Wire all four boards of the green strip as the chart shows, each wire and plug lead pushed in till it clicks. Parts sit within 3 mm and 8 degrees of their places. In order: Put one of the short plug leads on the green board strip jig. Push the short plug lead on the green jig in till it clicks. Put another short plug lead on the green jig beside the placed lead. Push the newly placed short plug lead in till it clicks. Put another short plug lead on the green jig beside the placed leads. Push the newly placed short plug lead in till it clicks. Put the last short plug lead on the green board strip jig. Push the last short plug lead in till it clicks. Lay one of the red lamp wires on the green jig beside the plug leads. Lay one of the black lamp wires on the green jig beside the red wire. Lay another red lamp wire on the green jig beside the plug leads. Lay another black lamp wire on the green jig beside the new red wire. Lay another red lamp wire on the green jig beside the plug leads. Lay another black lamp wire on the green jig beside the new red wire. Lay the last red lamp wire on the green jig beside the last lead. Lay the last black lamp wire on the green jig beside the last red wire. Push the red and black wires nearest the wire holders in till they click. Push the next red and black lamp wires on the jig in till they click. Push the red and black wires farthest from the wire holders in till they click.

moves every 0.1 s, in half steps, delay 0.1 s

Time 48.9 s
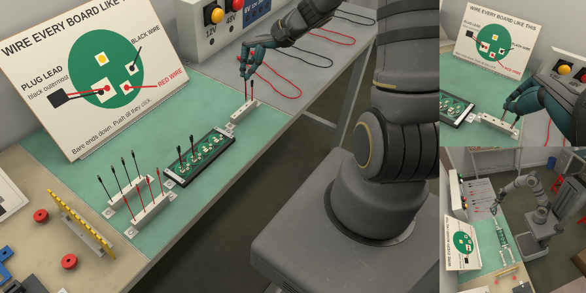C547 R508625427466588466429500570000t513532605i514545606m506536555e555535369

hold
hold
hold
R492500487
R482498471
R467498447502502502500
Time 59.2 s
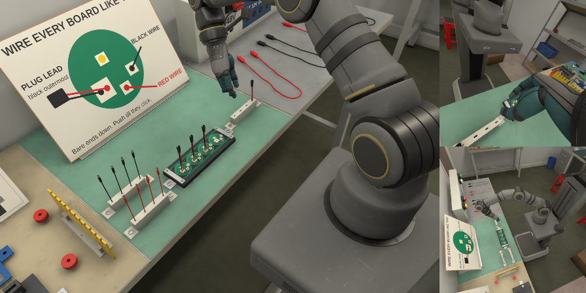C547 R502627416536593502489507401013t513521605i513558605m505536562e530557383

R516498527500420484500
R518500527498420484500
R518502527496420483500
R518504527496422483500
R518510529498432486500
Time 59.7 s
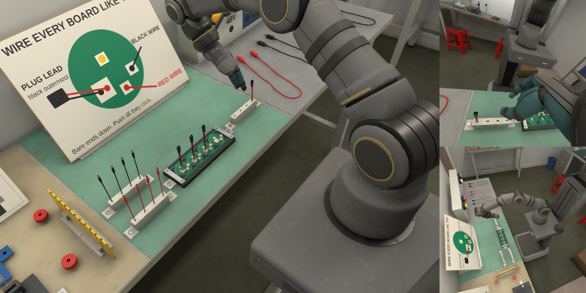C547 R506627422539589522541505409013t513521605i513558605m505536562e524559380

R519520533499450490500
R519530533499470494500
R520538531
R517536525
R510524516
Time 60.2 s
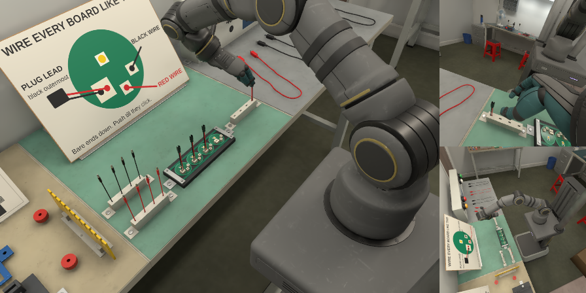C547 R509631428536587533568500427013t513521605i513558605m505536562e522559380

hold
hold
hold
hold
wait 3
R510504514t500505500i500495500
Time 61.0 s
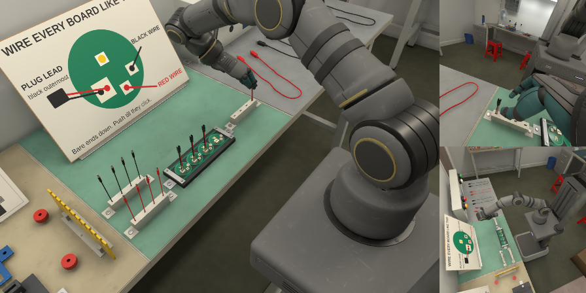C547 R510634430536587533569500427013t513521605i513558605m505536562e522561381

R519506525
R519508525i500495500
R513504518t500505500i501495500
Rt500504500i501495500
Rt500504500i501495500
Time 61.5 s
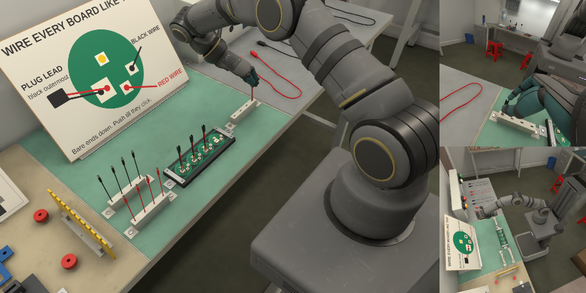C547 R513636433536587533569500427005t513527605i513552605m505536562e523563382

Rt500505500i500495500
Rt500505500i500495500
Rt500505500i500495500
Rt500503500
Rt500504498i501495498
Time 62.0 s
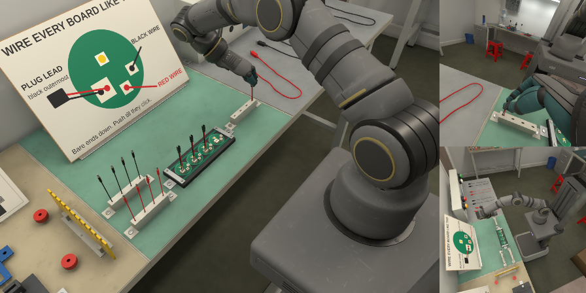C547 R513635434536587533569500427000t513532605i513547606m505536562e523563382

Rt500506497i501493497m501500498
Rt500508497i501493497m501500497
Rt500509498i501492498
Rt501509498m500500497
Rm500500497
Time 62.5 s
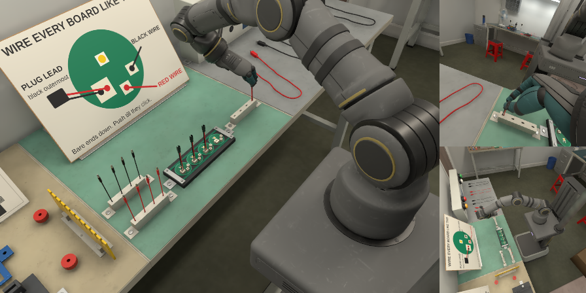C547 R513635434536587533569500427000t512533605i514546606m506536559e523563382

R500500500
hold
Rm500501498
R500498500
R500488500
R500476500
R500456502
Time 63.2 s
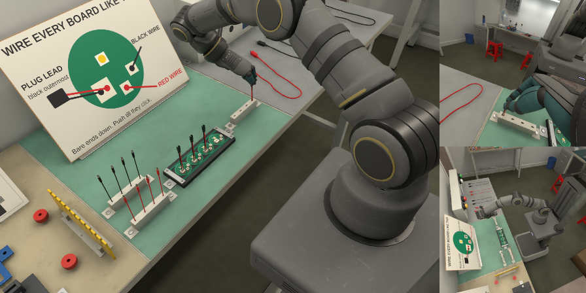C547 R513635434536587533569500427000t512533605i513546606m506537555e523563382

R498442500
R491440491
R485448482
R485466482
hold
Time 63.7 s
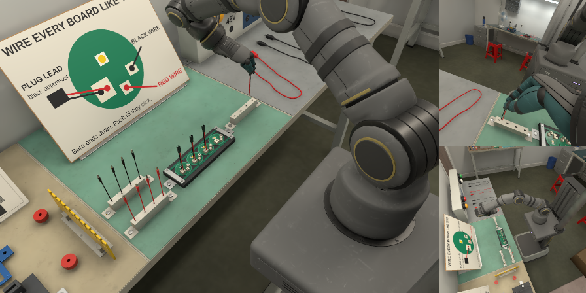C547 R511625432535587534569500427000t513533605i513546606m506537555e524558380

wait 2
R500498500
hold
R500498500500504502500
R497500493501522504500
R492500487503544508500
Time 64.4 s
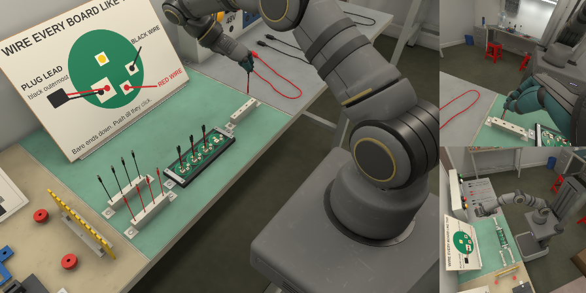C547 R510623431536587533569500427000t513533605i513546606m506537555e524557379

R488500482504562513500
R487498482504572515500
R487498480504576515500
R485498480504576515500
R487498480502576514500
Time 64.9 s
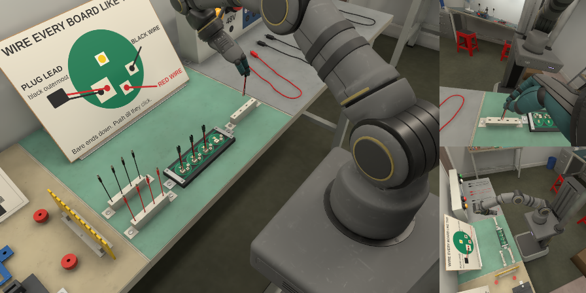C547 R508623428539589522537506407000t513533605i513546606m506537555e525561382

R487498480502576514500
R487498480498576516500
R487498480496578516500
R487498480492576515500
R489496480492576515500
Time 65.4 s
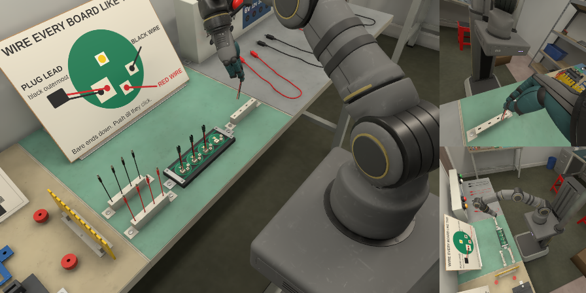C547 R506624423537593503487508401000t513533605i513546606m506537555e531560385

R489498480492576515500
R489498478492578515500
R489498478490578513500
R489498478490576513500
R491498478488576510500
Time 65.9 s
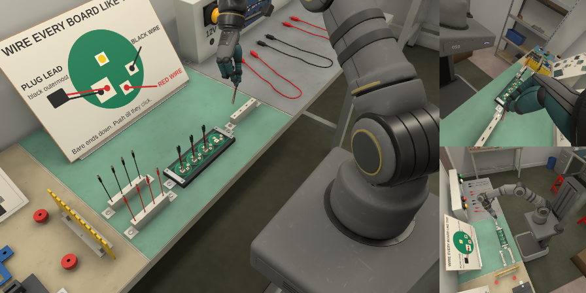C547 R503623418524595482440500420000t513533605i513546606m506537555e540553385

R491498480487576508500
R491500480485576506500t502508498
R489500478483576506500
R489500478483576506500
R491500476483576506500
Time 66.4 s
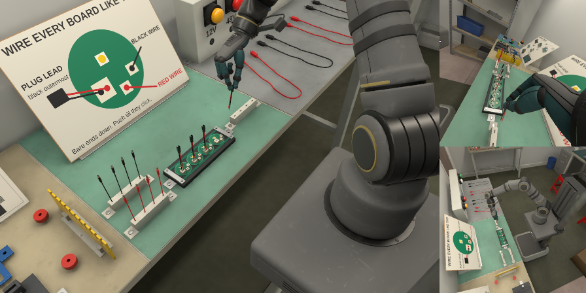C547 R500623413506594466409491459000t513533605i513546606m506537555e547545380

R491500476485576504500
R491500476486576502500
R489500476486576498500
R489500476484576496500
R489500476485576494500
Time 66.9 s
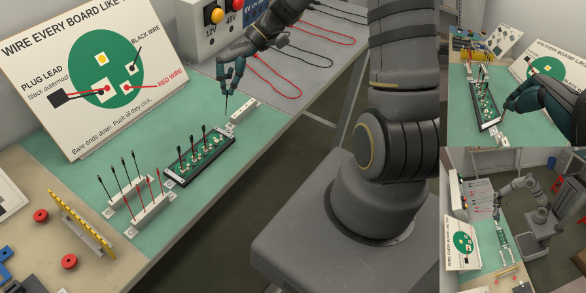C547 R497623409484590460401487510000t513533605i513546606m506537555e552536371

R489500476485576494500
R489502476487576492500
R490504474487574492500
R488508472489560494500
R484514469492542497500
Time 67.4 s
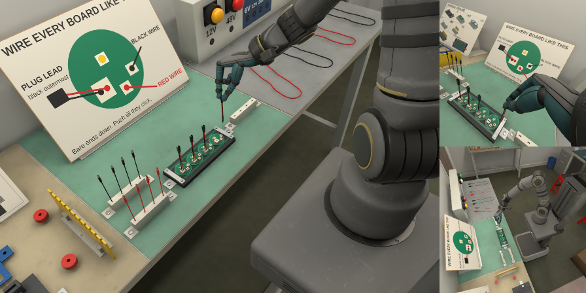C547 R494623404468587463418494558000t513533605i513546606m506537555e553529359

R480520469494524497500
R478524470
R483518477
hold
hold
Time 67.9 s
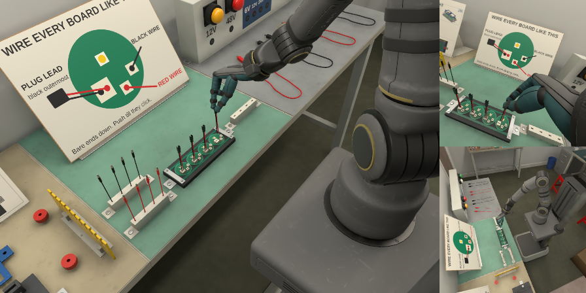C547 R491627399463587466431498572000t513533605i513546606m506537555e552527354

hold
R498500500
hold
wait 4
R497508506
R497516508
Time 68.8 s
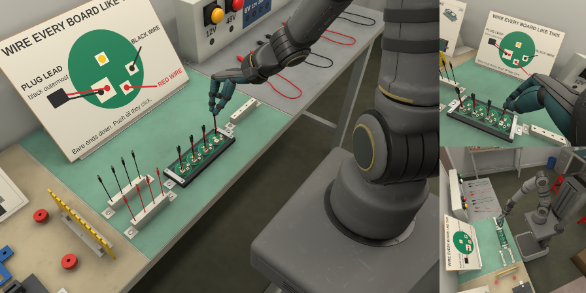C547 R490627398463587466431499572000t513533605i513546606m506537555e552527354

R497520508
R497520506
R497518504t500507497
R500514502
R500510502
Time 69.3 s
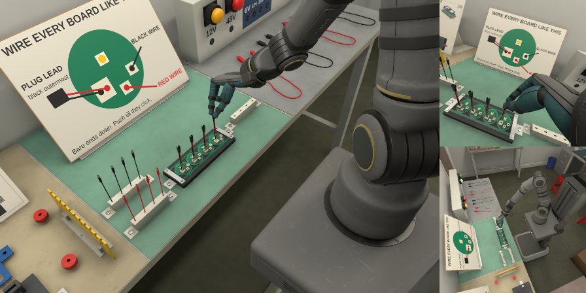C547 R490631399463587466431499572000t513533605i513546606m506537555e551529358

hold
hold
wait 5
R500502500
R500504500
hold
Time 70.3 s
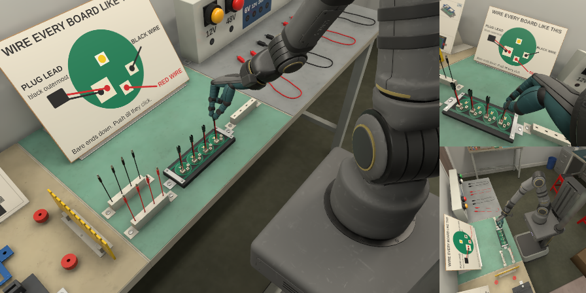C547 R490632399463587466431499572000t513533605i514546606m506537555e551529359

hold
hold
hold
Rt500504499i501496499
Rt500499500i500499500
Ri500501500
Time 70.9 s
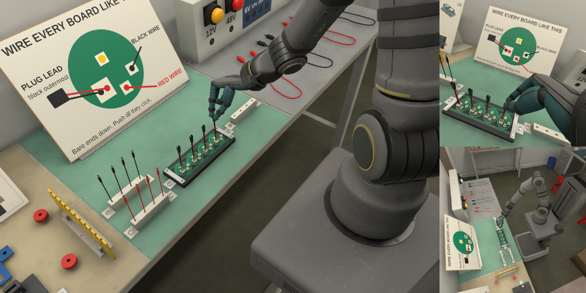C547 R490632399463587466431499572000t513533605i513546606m506537555e551530360

Rt500498500i500501500
Rt500498500i499503500
Rt500498500i499505500
Rt500495499i498513500m500499503
Ri499510499m500500505
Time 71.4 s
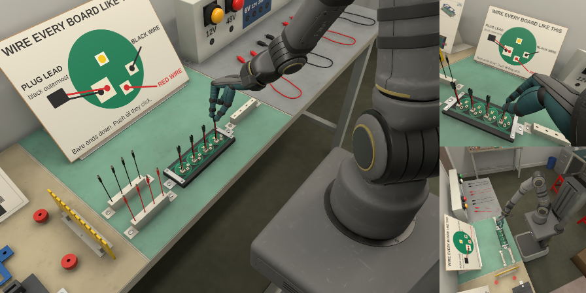C547 R490632399463587466431499572000t513529605i514546606m506537555e551530360

Rt500498500i500505499m500500505
Ri500500499m500500502
Rt500501500i500498500m500500502
R500496502
R500490500
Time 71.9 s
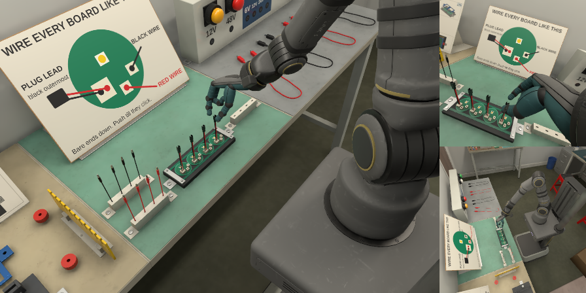C547 R490632399463587466431499572007t513526605i513553606m506537560e551530360

R503484496m499500502
R507482491
R515484482
R517488480
R515494484
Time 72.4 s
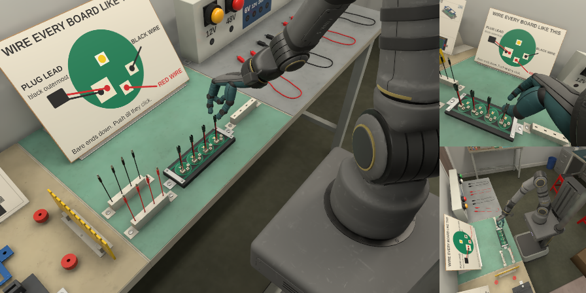C547 R491630398463587466431499572005t513527604i513552606m505537562e552528356

R510502489500500500500
R505506497
R500510500
R498514502
R497518504
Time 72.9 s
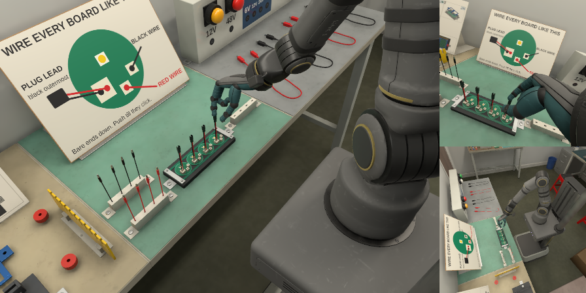C547 R493630395463587467431498572005t513526604i513552605m505537562e552527354

R497522504
R497522504i499505501
R498520502i498508502
Ri498511503
Ri497513504
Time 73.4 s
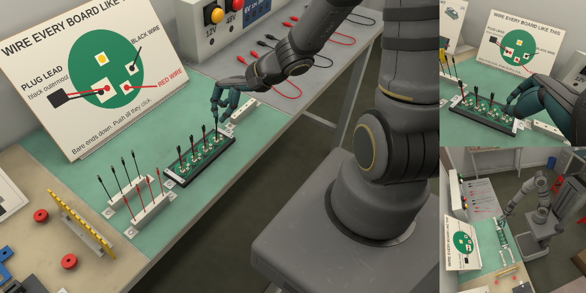C547 R492631396462586467431497572002t513527604i515544603m505537562e552528357

Ri497514504
Ri496516504
Ri496517504
R500508500t500495500i495525503
R502492502i495527503
R502470502i495527502
R499446504i496524501
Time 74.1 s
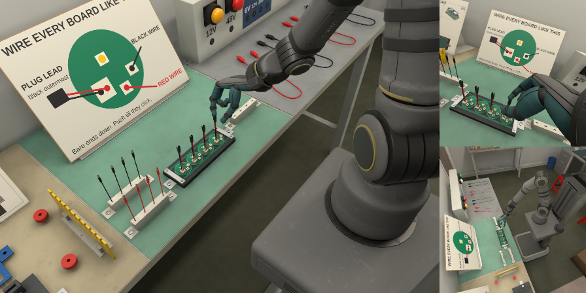C547 R492630396463587467431498572013t513523604i512559605m505537563e552528356

R491436493500494500500t500499500i500498500
R477446474500484498500i502487500
R458466455500472498500i502485500
R442482439500462498500
R434492428500454498500i501495499
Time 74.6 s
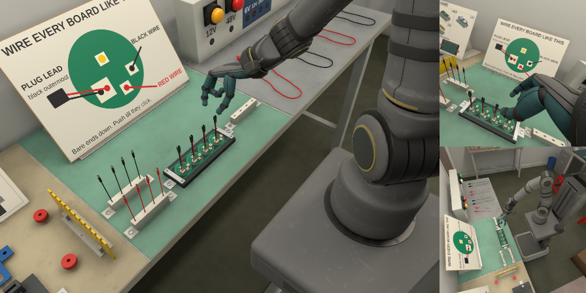C547 R489621392467587464425498566015t513521604i512561606m505537562e552525347

R431498421500450498500
R427498418502450498500
R427500418502450498500
R427500418502450498500
R427504418500448498500
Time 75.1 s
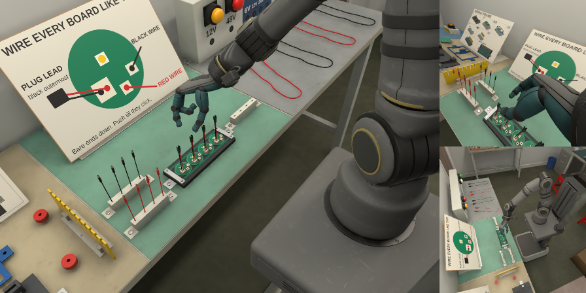C547 R476620377481588456408499539013t513521604i513558605m505537562e549526349

R432516423500456498500
R439536432500468498500
R453548447500482500500
R467552463
R481542477
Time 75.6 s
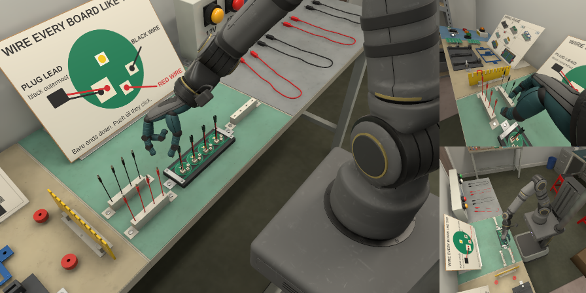C547 R464626363493588454401500515013t513521604i513558605m505537562e542530356

R490526488
hold
hold
hold
hold
hold
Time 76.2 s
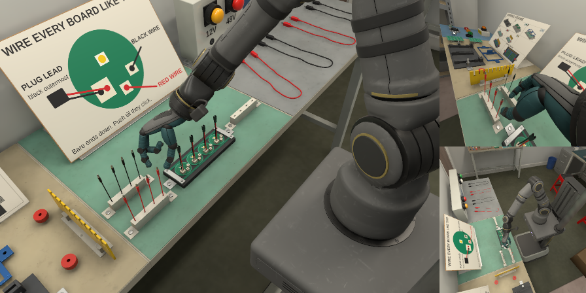C547 R462630361493588454401500515013t513521604i513558605m505537562e540532360

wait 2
R502504488t500504500i500496500
R501508478
R502508476t500504500
Rt500504500i500496500
Rt500504500i500496500
Rt500504500i500496500
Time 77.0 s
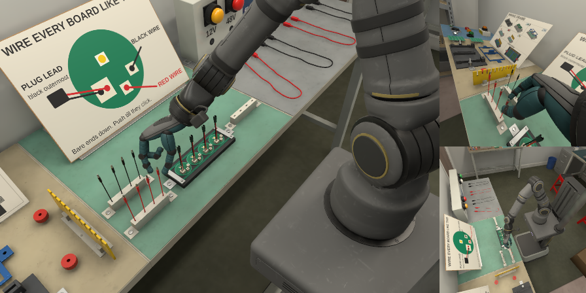C547 R462631358493588454401500515007t513526604i513554605m505537562e540532360

Rt500504500i500496500
Rt500504500i500496500
Rt500504500i500496500
Rt500504500i501495500
Rt500504500i501495500
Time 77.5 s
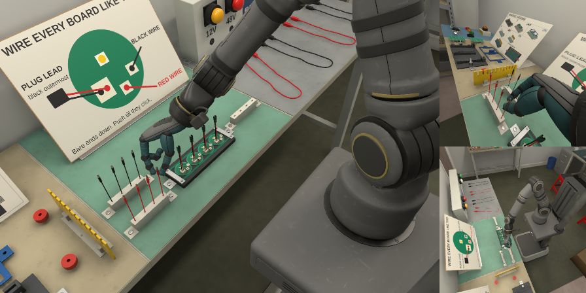C547 R462631358493588454401500515000t513531604i513548605m505537562e540532360

Rt500501500i500498500
Rt500503499i500497499m500500498
hold
Rt500506498i501495498m501500497
hold
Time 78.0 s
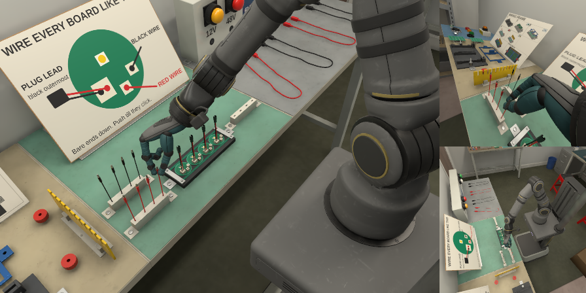C547 R462631358493588454401500515000t513532605i514546606m505537561e540532360

hold
R500488500
R500474500
R502454500m500500499
R504440503i500498500
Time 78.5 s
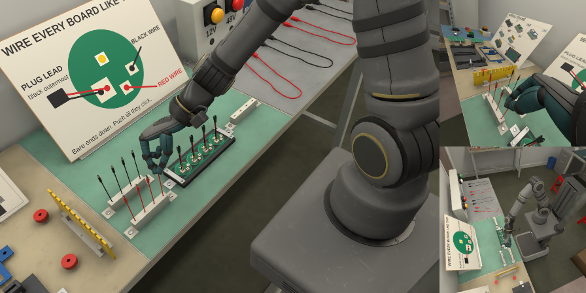C547 R462630357493588454401500515000t513536604i514543604m506537559e540531359

R510440512
R515448520
R515466520
hold
hold
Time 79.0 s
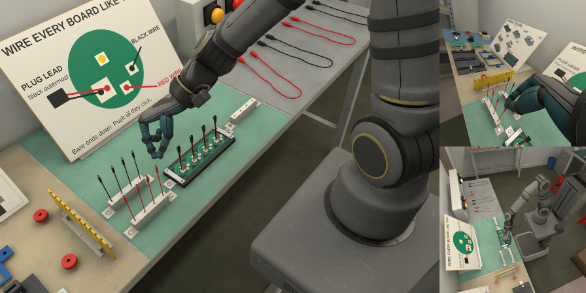C547 R464620359493588454401500515000t512535604i514544606m506537558e544528351

hold
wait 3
Rt501501500i501498499
Rt501495501i500504500m500500502
Rt501489501i499511500m499500503
Rt500487500i498513500m499500504
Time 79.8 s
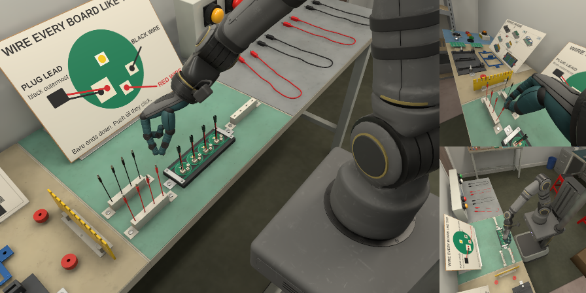C547 R465619360493588454401500515000t513533604i514546605m506537559e544527351

Ri499510500
Rm500500501
hold
hold
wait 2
R497510504
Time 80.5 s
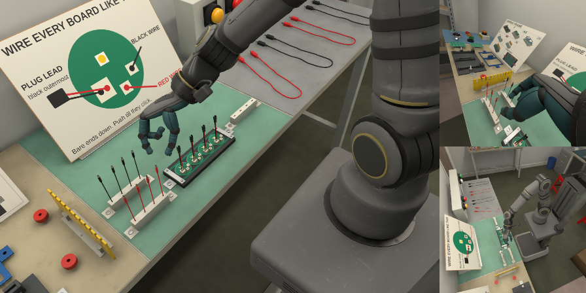C547 R465619360493588454401500515013t513521604i513557605m505537562e544527351

R493522507
R491540509
R491552509
R495554507
R495546503
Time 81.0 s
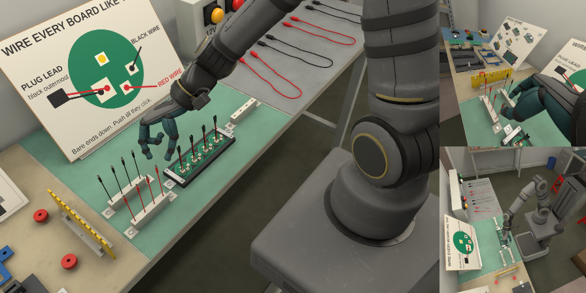C547 R463625361493588453401500515013t513521604i513557605m505537562e542529355

R497530504
R500516502
R500506502
hold
hold
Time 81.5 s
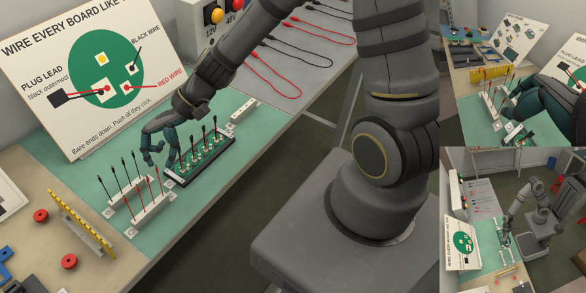C547 R463630362493588453401500515013t513521604i513557605m505537562e540532360

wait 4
R495504491t500505500i500495500
R492506485
R492506483t500505500i500495500
Rt500504500i500495500
Rt500504500i500495500
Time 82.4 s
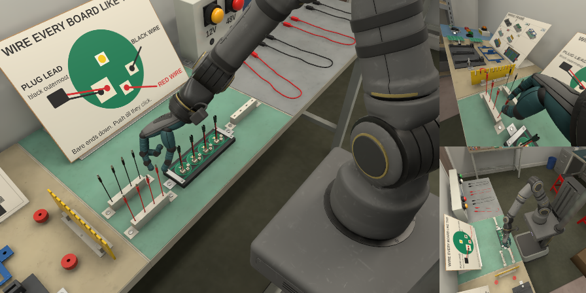C547 R462631360493588454401500515006t513526604i513552605m505537562e539532360

R498500498t500504500i500495500
Rt500504500i501494500
Rt500504500i501494500
Rt500504500i501494499
Rt500501500i500497499
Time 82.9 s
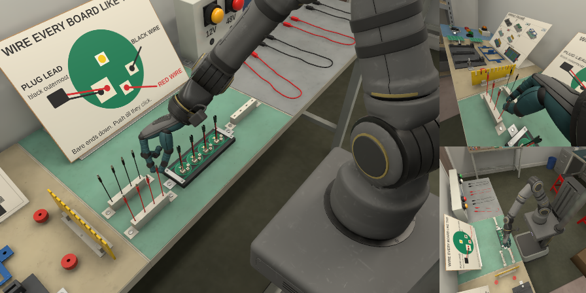C547 R462631359493588454401500515000t513531605i514546606m505537562e539532360

Rt500503499i500496499m500500499
Rm500500497
Rt501505498i501495498
Rm500500497
hold
hold
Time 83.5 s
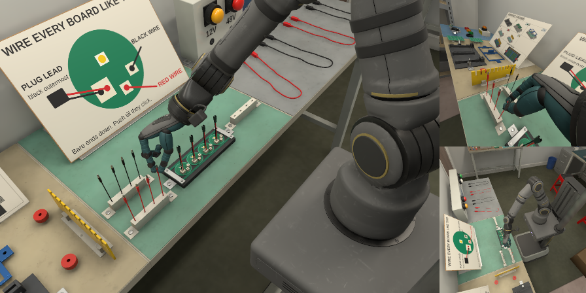C547 R462631359493588454401500515000t513531604i514544606m505537559e539532360

hold
R502488502
R502474502
R501454504
R501442504
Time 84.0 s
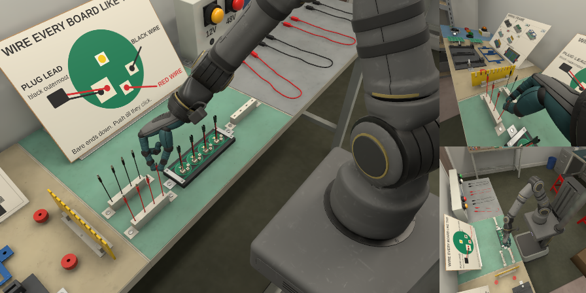C547 R462629359493588454401500515000t513531604i514545605m505537558e540532359

R508440513
R515450520
R515466520
hold
hold
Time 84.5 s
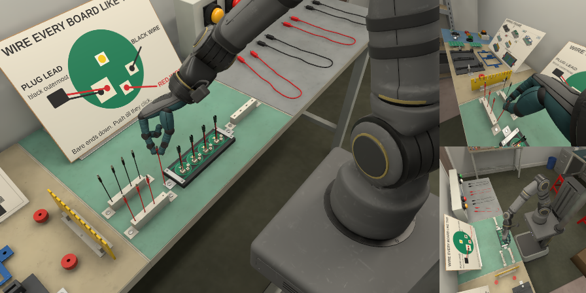C547 R464620362493588454401500515000t513531604i514545605m505537558e543528352

hold
hold
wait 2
R512500512502500500500
R525500522506500501500
R545502537510500501500
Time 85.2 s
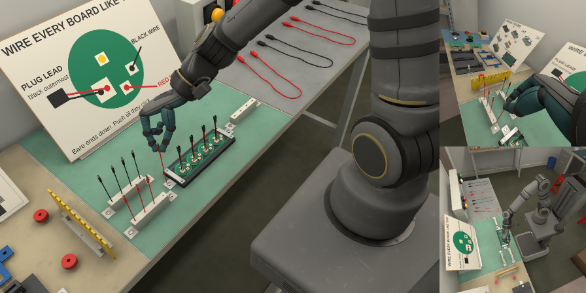C547 R464619363493589454401500515000t513531604i514545605m505537558e544528352

R558502547514500504500
R555508555514500504500
R542514559
R522518556506500501500
R507520548
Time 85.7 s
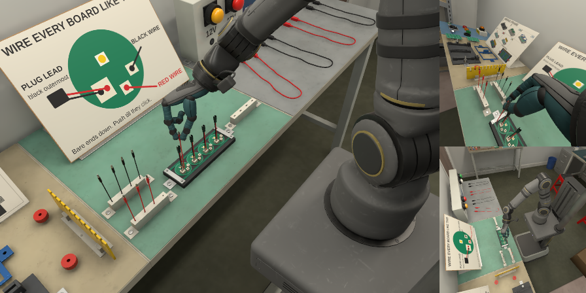C547 R474621372491592461401497515000t513531604i514545605m505537558e547527350

hold
hold
R499504506
hold
R500500502
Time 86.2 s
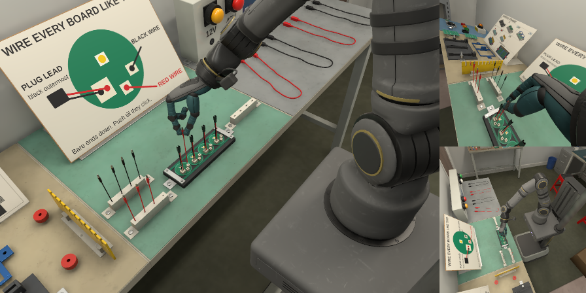C547 R474623377491592462401497515000t513531604i514545605m505537558e546528355

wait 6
R498508500
R498514500
R498520500
R498520500
R500516502
